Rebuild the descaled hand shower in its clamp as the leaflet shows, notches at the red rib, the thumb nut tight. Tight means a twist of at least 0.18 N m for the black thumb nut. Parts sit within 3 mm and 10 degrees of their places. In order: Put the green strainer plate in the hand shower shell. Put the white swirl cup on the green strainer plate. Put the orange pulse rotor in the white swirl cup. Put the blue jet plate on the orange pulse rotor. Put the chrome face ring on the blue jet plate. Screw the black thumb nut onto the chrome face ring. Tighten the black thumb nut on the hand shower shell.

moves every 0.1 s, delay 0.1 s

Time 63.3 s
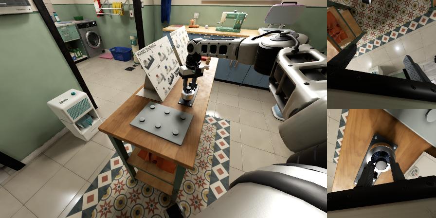C543 R536590389500600500408500460036e573523328 L404544260500600500411500455110e390488189 E473543

R499499500501439500500
R500500500500439500500e500501500
R501500500500439499500
R500500500500439499500
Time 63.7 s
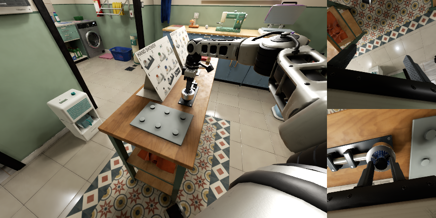C543 R536589389500600500474500403036e573524328 L404545260500600500411500455110e390489189 E473543

R500501500500439500500e500502500
R500500500500439500500
R500499500500439500500
R500500500500439500500e500501500
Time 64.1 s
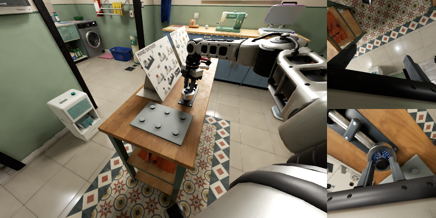C543 R536589389500600500559500419036e573524328 L404545260500600500411500455110e390489189 E473543

R500501500500439500500
R500500500500439500500
R500500500500439500500e501501499
R500500500500443500500
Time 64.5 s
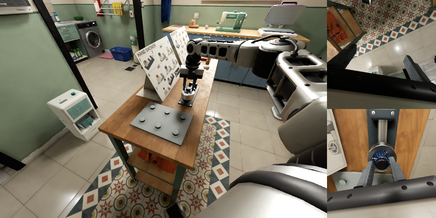C543 R536590389500600500600500496036e574526328 L404545260500600500411500455110e390489189 E473543

R500500500500464500500
R500500500500487500500
hold
hold
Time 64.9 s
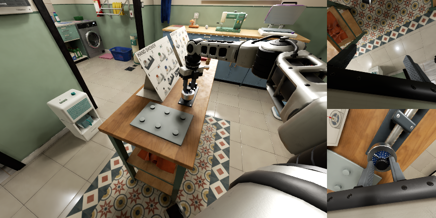C543 R536590389500600500592500538036e574526328 L404545260500600500411500455110e390489189 E473543

R500500500500500500485
hold
hold
hold
R500500500500513500500
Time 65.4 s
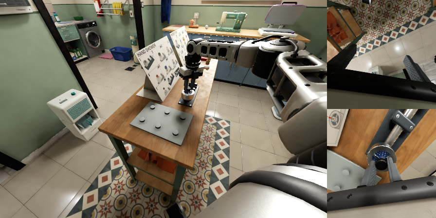C543 R536590389500600500592500538026e574526328 L404545260500600500411500455110e390489189 E473543

R500500500500537500492e499496500
R500500500500555500500
R500500500500560500500
R499500500500561500500
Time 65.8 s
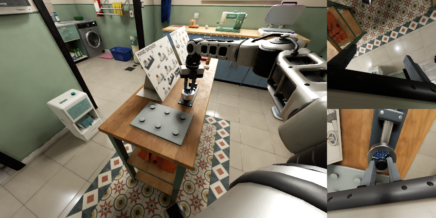C543 R536590389500600500600500493026e573525328 L404545260500600500411500455110e390489189 E473543

R499500500500561500500e500498499
R499500500500561500500
R499500500500561500500e499497500
R499500500500561500500
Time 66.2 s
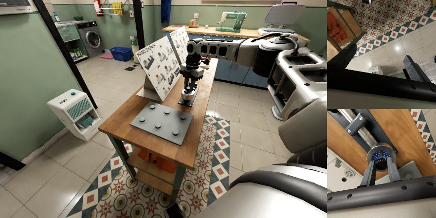C543 R536590389500600500557500418026e573525328 L404545260500600500411500455110e390489189 E473543

R499500500500561500500e500497499
R499500500500561500500
R499500500500561500500
R499500500500561500500e499497500
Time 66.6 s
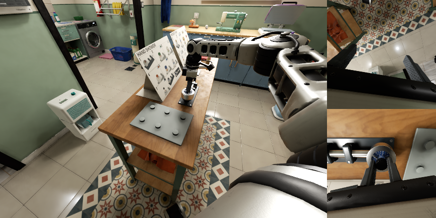C543 R536589389500600500471500404026e573524328 L404544260500600500411500455110e390488189 E473543

R499500500500561500500
R499500500500561500500
R499500500500561500500e499497500
R499501500500561500500
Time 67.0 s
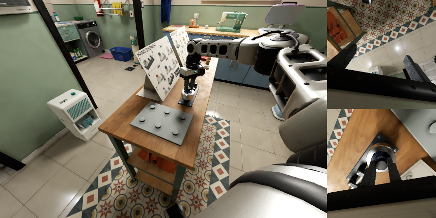C543 R536590389500600500407500463026e573523328 L404544260500600500411500455110e390488189 E473543

R499501500500561500500
R500501500500561500500e499496500
R500501500500561500500
R500501500500561500500
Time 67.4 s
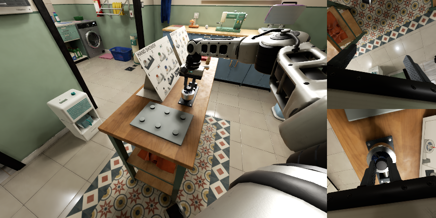C543 R536590389500600500413500549026e573521328 L404544260500600500411500455110e390488189 E473543

R500501500500561500500e498497501
R500501500500561500500
R500501500500561500500
R500501500500561500500e498498501
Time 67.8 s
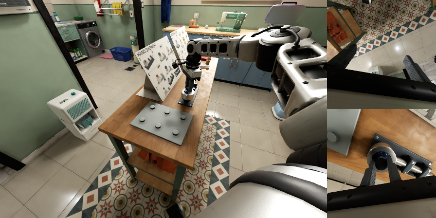C543 R536590389500600500484500599026e572520328 L404544260500600500411500455110e390488189 E473543

R500501500500561500500
R500501500500548500500
R500501500500524500500
R500501500500506500510
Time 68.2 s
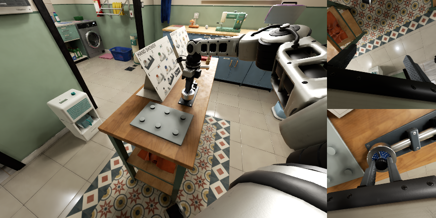C543 R536590389500600500562500579026e572519328 L404545260500600500411500455110e390488189 E473543

R500501500500500500509
hold
hold
R500499500500488500500
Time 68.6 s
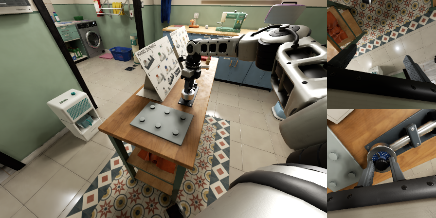C543 R536590389500600500566500575035e572520328 L404544260500600500411500455110e390488189 E473543

R500499500500467500500e500499500
R500500500500451500500
R500500500500445500500
R500500500500445500500e501502500
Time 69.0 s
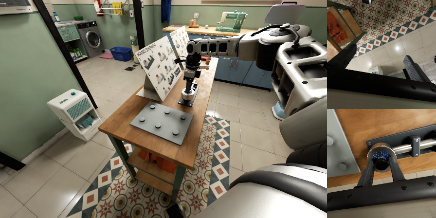C543 R536590389500600500530500595035e572520328 L404544260500600500411500455110e390488189 E473543

R500500500500445500500
R499500500500445500500
R500500500500445500500e501503500
R500500501500445500500
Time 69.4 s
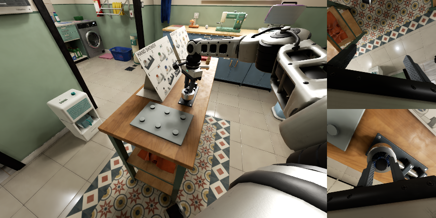C543 R536590389500600500451500587035e573521328 L404544260500600500411500455110e391488189 E473543

R500500500500445500500e499500501
R500500500500445500500
R500499500500445500500
R501500500500445499500
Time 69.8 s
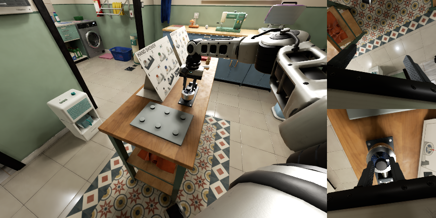C543 R536590389500600500406500535035e573522328 L404545260500600500411500455110e390488189 E473543

R500501500500445499500e499500500
R500501500500457500500
R500500500500478500500
R500500500500494500500
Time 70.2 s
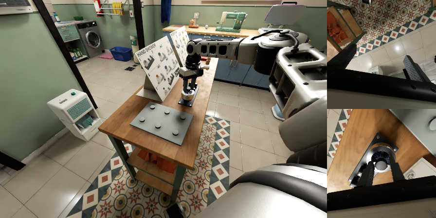C543 R536590389500600500412500453035e573523328 L404545260500600500411500455110e390489189 E473543

hold
hold
R500500500500500500484
hold
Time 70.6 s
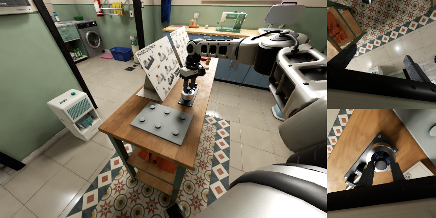C543 R536590389500600500415500448035e573523328 L404545260500600500411500455110e390489189 E473543

hold
hold
R500500500500511500500
R500500500500531500490
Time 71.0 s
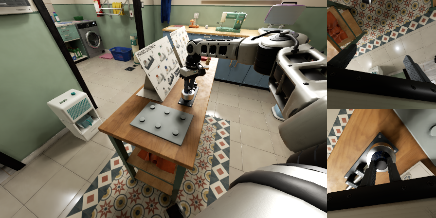C543 R536590389500600500414500449026e573523328 L404545260500600500411500455110e390489189 E473543

R500500500500545500500
R500500499500549500500e499498501
R500500499500550500500
R499500499500550500500
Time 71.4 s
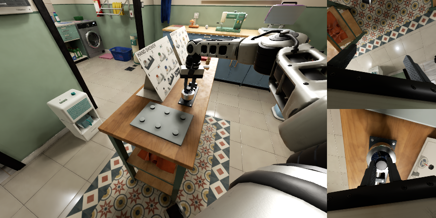C543 R536590389500600500401500511025e573523328 L404545260500600500411500455110e390489189 E473543

R499500499500549500500e498495500
R499500500500549500500
R499500500500550500500
R499500500500550501500
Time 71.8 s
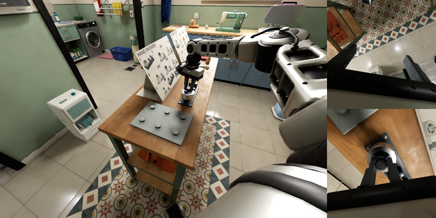C543 R536590389500600500433500574025e572521328 L404545260500600500411500455110e390489189 E473543

R499500500500547500500
R499500500500543500500e499496499
R499500500500536500500
R499500500500530500500
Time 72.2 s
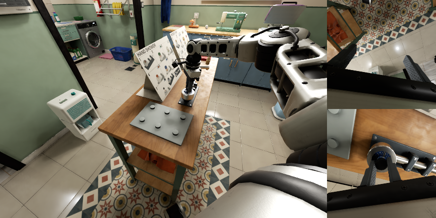C543 R536590389500600500492500600025e572521328 L404544260500600500411500455110e390488189 E473543

R499500500500522501500
R499500500500512501500
R500500500500506500500
R500500500500505500500
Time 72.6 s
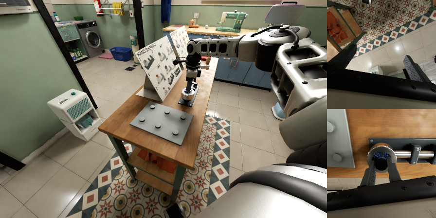C543 R536590389500600500517500599025e572520328 L404544260500600500411500455110e390488189 E473543

R500500500500499500500
hold
hold
hold
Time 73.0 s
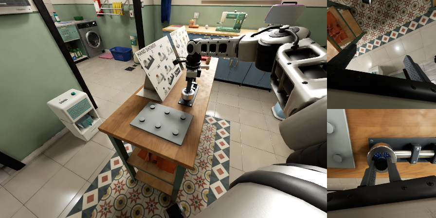C543 R536590389500600500518500598025e572520328 L404544260500600500411500455110e391488189 E473543

hold
R500500500500508500500
R500500500500517500500
R500500500500523500500
R500500500500524500500
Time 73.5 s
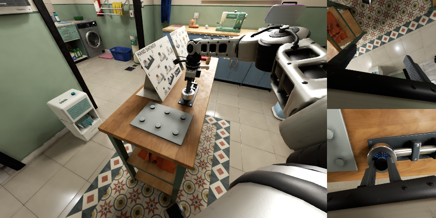C543 R536590389500600500532500595026e572520328 L404544260500600500411500455110e391488189 E473543

R500500500500523500500
R500500500500522500500
R500500500500515500500
R501500499
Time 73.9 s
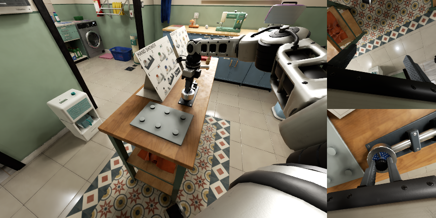C543 R536590389500600500559500581026e572520328 L404544260500600500411500455110e391488189 E473543

hold
hold
R500500500500500500500
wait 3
R500500500500500500516
hold
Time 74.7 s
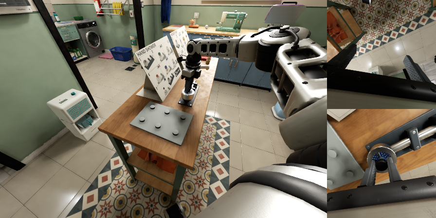C543 R536590389500600500561500580026e572520328 L404544260500600500411500455110e391488189 E473543

hold
hold
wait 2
R501481498500501500500
R503461494
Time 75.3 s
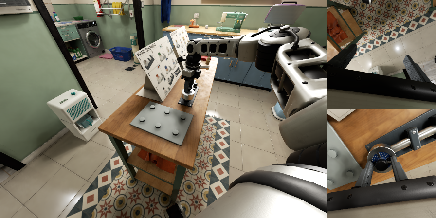C543 R536590389500600500561500579042e572520328 L404544260500600500411500455110e391488189 E473543

R510452482
R517457469
R519466465e537488479
R516477469e529493482
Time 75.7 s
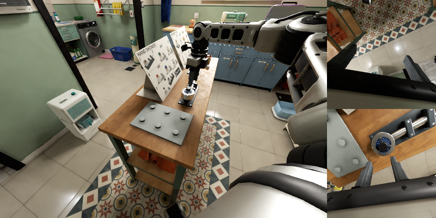C543 R540572382500600501561500579042e582514323 L404544260500600500411500455110e391488189 E473543

R509489481e516496489
R504497493e505500497
hold
hold
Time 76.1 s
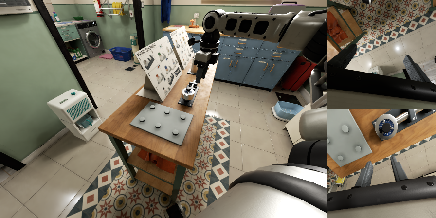C543 R544566374499600501561500579042e590512318 L404544260500600500411500455110e390488189 E473543

hold
hold
hold
hold
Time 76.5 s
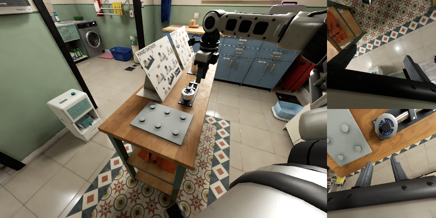C543 R544566373500600500561500579042e590512318 L404544260500600500411500455110e391488189 E473543

hold
hold
hold
hold
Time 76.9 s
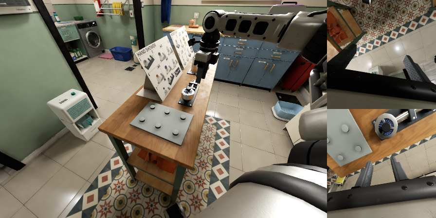C543 R544566373500600500561500579042e590512318 L404544260500600500411500455110e390488189 E473543

done
